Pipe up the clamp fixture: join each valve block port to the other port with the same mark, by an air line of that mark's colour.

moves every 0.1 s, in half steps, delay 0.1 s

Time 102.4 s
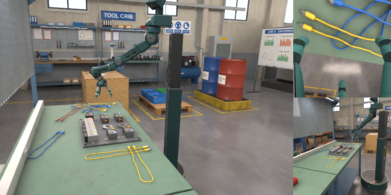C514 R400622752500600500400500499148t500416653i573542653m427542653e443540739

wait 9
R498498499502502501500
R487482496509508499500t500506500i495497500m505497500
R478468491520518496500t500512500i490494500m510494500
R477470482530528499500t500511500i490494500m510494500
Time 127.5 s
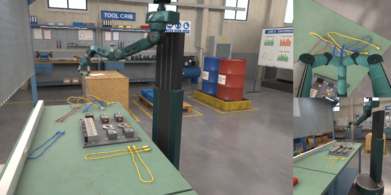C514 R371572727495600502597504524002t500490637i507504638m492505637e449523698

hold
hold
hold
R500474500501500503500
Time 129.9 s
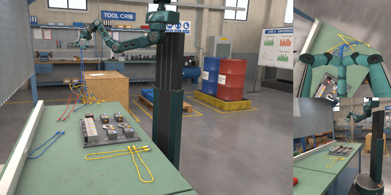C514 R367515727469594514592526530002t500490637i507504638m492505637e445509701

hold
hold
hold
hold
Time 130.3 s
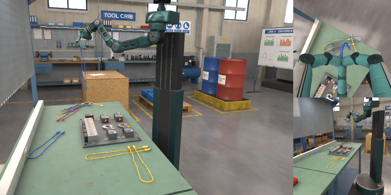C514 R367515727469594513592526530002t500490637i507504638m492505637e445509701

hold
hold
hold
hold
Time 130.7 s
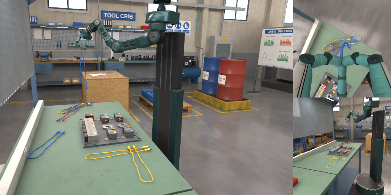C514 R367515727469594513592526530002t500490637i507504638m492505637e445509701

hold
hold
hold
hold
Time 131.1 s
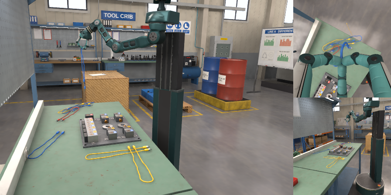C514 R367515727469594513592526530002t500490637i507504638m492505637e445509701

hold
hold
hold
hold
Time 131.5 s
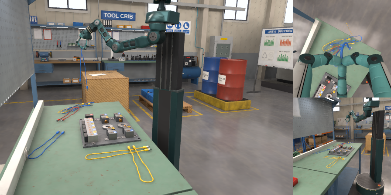C514 R367515727469594513592526530002t500490637i507504638m492505637e445509701

hold
hold
hold
hold
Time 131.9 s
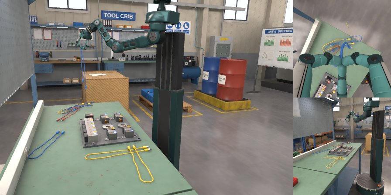C514 R367515727469594513592526530002t500490637i507504638m492505637e445509701

hold
hold
hold
hold
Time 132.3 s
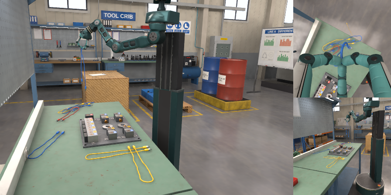C514 R367515727469594513592526530002t500490637i507504638m492505637e445509701

hold
hold
hold
hold
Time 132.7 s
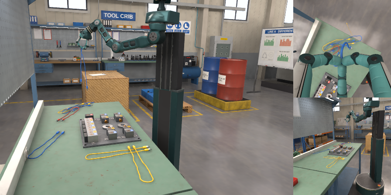C514 R367515727469594513592526530002t500490637i507504638m492505637e445509701

hold
hold
hold
hold
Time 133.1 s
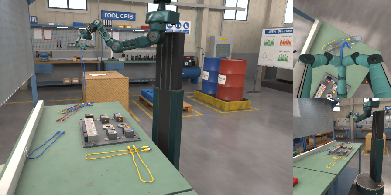C514 R367515727469594513592526530002t500490637i507504638m492505637e445509701

hold
hold
hold
hold
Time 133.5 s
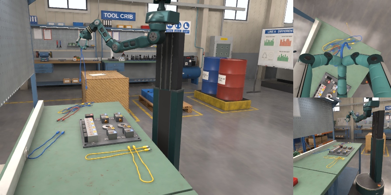C514 R367515727469594513592526530002t500490637i507504638m492505637e445509701

hold
hold
hold
hold
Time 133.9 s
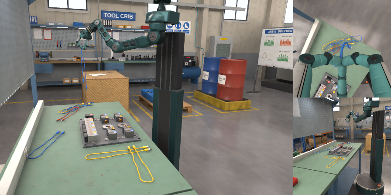C514 R367515727469594513592526530002t500490637i507504638m492505637e445509701

hold
hold
hold
hold
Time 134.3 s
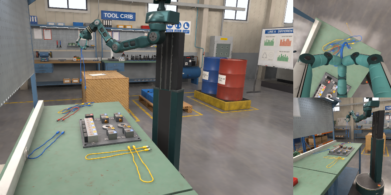C514 R367515727469594513592526530002t500490637i507504638m492505637e445509701

hold
hold
hold
hold
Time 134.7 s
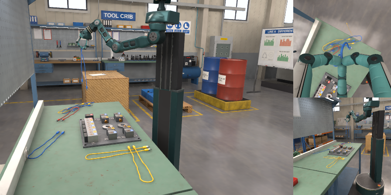C514 R367515727469594513592526530002t500490637i507504638m492505637e445509701

hold
hold
hold
hold
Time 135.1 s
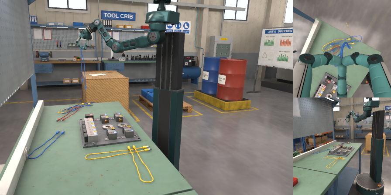C514 R367515727469594513592526530002t500490637i507504638m492505637e445509701

hold
hold
hold
hold
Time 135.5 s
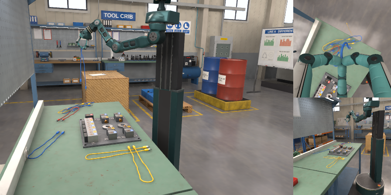C514 R367515727469594513592526530002t500490637i507504638m492505637e445509701

hold
hold
hold
hold
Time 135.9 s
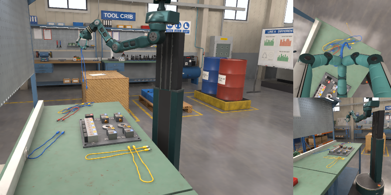C514 R367515727469594513592526530002t500490637i507504638m492505637e445509701

hold
hold
hold
hold
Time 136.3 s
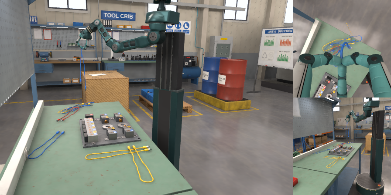C514 R367515727469594513592526530002t500490637i507504638m492505637e445509701

hold
hold
hold
hold
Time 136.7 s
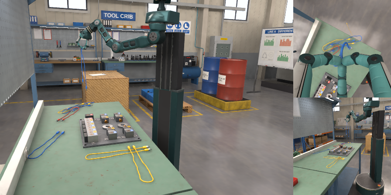C514 R367515727469594513592526530002t500490637i507504638m492505637e445509701

hold
hold
hold
hold
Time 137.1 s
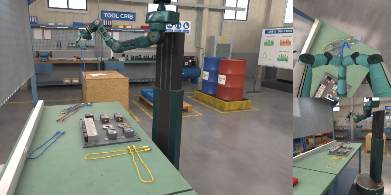C514 R367515727469594513592526530002t500490637i507504638m492505637e445509701

hold
hold
hold
hold
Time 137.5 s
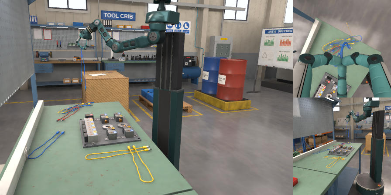C514 R367515727469594513592526530002t500490637i507504638m492505637e445509701

hold
hold
hold
hold
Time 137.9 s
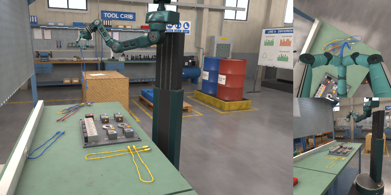C514 R367515727469594513592526530002t500490637i507504638m492505637e445509701

hold
hold
hold
hold
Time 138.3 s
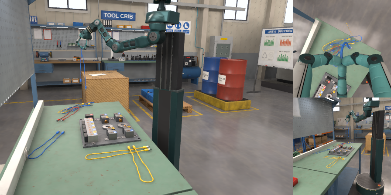C514 R367515727469594513592526530002t500490637i507504638m492505637e445509701

hold
hold
hold
hold
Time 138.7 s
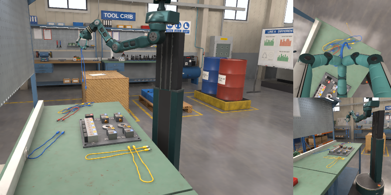C514 R367515727469594513592526530002t500490637i507504638m492505637e445509701

hold
hold
hold
hold
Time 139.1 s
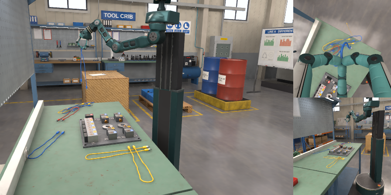C514 R367515727469594513592526530002t500490637i507504638m492505637e445509701

hold
hold
hold
hold
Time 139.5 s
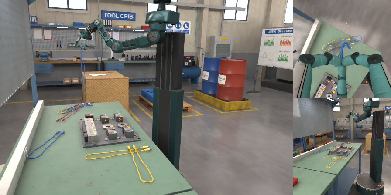C514 R367515727469594513592526530002t500490637i507504638m492505637e445509701

hold
hold
hold
hold
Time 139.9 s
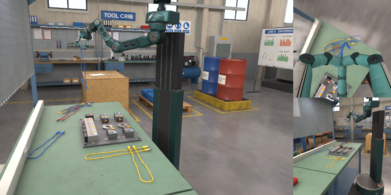C514 R367515727469594513592526530002t500490637i507504638m492505637e445509701

hold
hold
hold
hold
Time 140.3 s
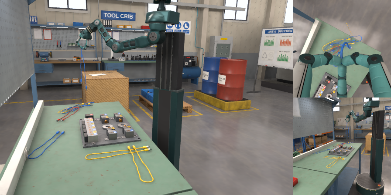C514 R367515727469594513592526530002t500490637i507504638m492505637e445509701

hold
hold
hold
hold
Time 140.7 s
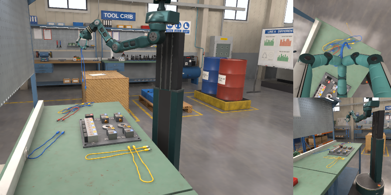C514 R367515727469594513592526530002t500490637i507504638m492505637e445509701

hold
hold
hold
hold
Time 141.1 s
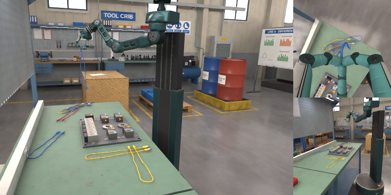C514 R367515727469594513592526530002t500490637i507504638m492505637e445509701

hold
hold
hold
hold
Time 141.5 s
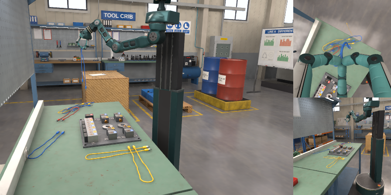C514 R367515727469594513592526530002t500490637i507504638m492505637e445509701

B500500504
B500500513
R501498498 B500500523
R499500496 B500500533
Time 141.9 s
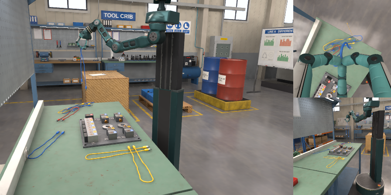C514 R366515724469594513591526531002t500490637i507504638m492505637e444509699

B500500541
R501500496 B500500550
R501498496 B500500556
B500500563
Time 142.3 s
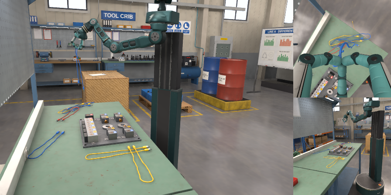C514 R362515704467594509587526542002t500490637i507504638m492505637e442510689

B500500569
B500500574
B500500576
B500500578
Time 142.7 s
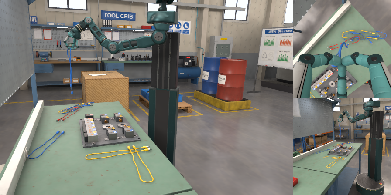C514 R360515668466594502576526559002t500490637i507504638m492505637e442509670

R503500499 B500500580
B500500581
B500500578
B500500575
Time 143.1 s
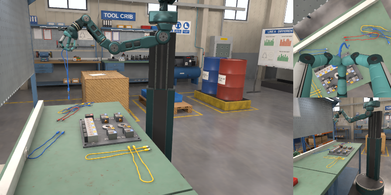C514 R367515627467594494560526576002t500490637i507504638m492505637e446510649

B500500572
B500500568
B500500562
R499498502 B500500555
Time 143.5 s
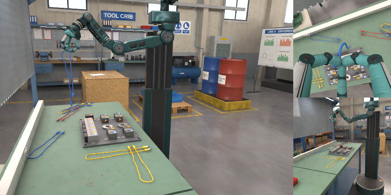C514 R382515593469594487541526587002t500490637i507504638m492505637e454510631

B500500546
B500500538
R499500504 B500500530
B500500521
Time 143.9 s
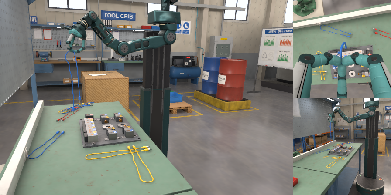C514 R396515572471594483528526592002t500490637i507504638m492505637e462510620

B500500510
R499498502 B503500502
B513500499
R500500500 B526500499
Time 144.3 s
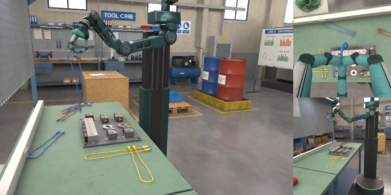C514 R400515567472594481524526593002t500490637i507504638m492505637e464510618

R503502491 B539500499
B549500500
B557500500
B560500500
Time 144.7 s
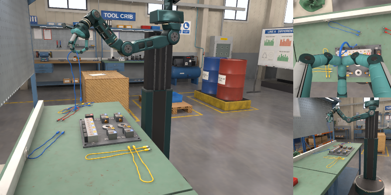C514 R405515553472594481524526593002t500490637i507504638m492505637e469510603

B560500499
B558500499
B552500499
B543500499
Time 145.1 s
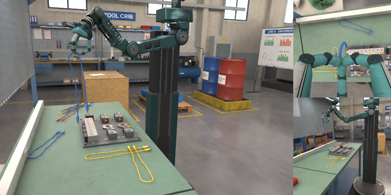C514 R415515527472594481524526593002t500490637i507504638m492505637e479509579

B531500500
B518500500
B505500499
B499500493
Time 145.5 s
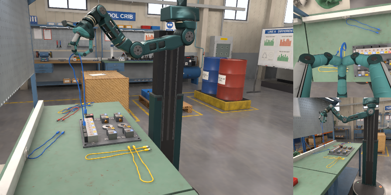C514 R420516513472594482525525594002t500490637i507504638m492505637e484509565

B499500484
B500500474
R502500494 B500500466
R502502494 B500500458
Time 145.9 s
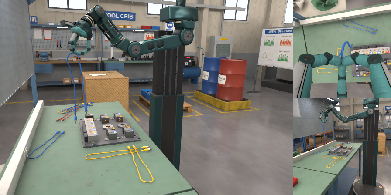C514 R415515522471594482529526592002t500490637i507504638m492505637e481509568

B501500449
B501500442
R497498508 B500500436
B499500431
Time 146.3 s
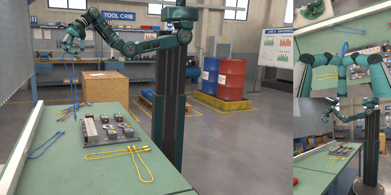C514 R401515541469594487542526587002t500490637i507504638m492505637e474510579

B500500427
B500500424
B500500421
B500500419
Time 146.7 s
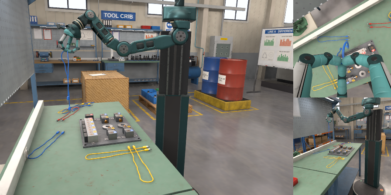C514 R386515577467594494560526575002t500490637i507504638m492505637e466509597

B500500419
B500500420
R501498503 B500500422
B500500425
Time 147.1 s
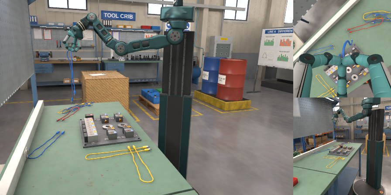C514 R380515618466594502577526558002t500490637i507504638m492505637e462509619

B500500429
B500500434
R501500498 B500500441
B500500448
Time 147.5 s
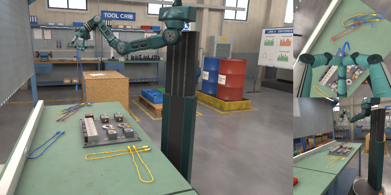C514 R383515656468594510588526540002t500490637i507504638m492505637e463509638

B500500455
R499498496 B500500463
B500500472
B500500481
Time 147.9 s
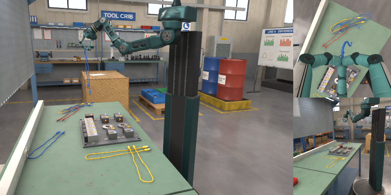C514 R389515679469594514593526527002t500490637i507504638m492505637e466509650

R501500498 B500500490
R499500496
hold
hold
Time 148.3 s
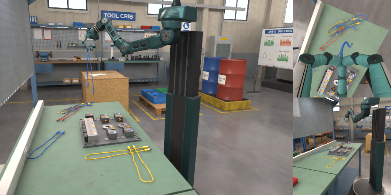C514 R391515685470594515594526524002t500490637i507504638m492505637e467509653

hold
hold
hold
hold
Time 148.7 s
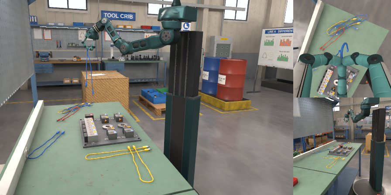C514 R391515684470594516594526524002t500490637i507504638m492505637e466509653

hold
hold
hold
R502500480502492501500
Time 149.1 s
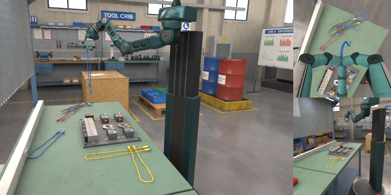C514 R391515684470594515594526524002t500490637i507504638m492505637e466509653

R505500453503484503500
R508502418505474504500
R511504390509464505500
R513504378509460505500
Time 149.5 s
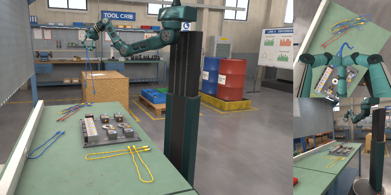C514 R392516675466593514590527535002t500490637i507504638m492505637e466515650

R513504378509458505500
R514504380509458505500
R514506380509458505500
R514506380508460507500
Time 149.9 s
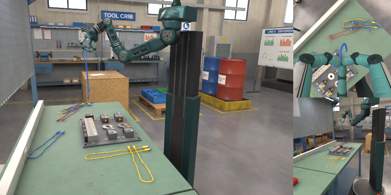C514 R395516648458590510573527563002t500490637i507504638m492505637e465525640

R515504379508460507500
R515504379508458507500
R514504380508458507500
R515506383509460505500
